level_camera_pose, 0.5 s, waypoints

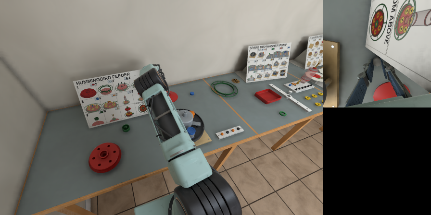R -44 698 719, 0 100 0, -71 0 71, 23. Base. Camera 727, 0 71 70, 100 0 0
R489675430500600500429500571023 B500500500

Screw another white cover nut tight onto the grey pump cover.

R499656422500600500406500533000
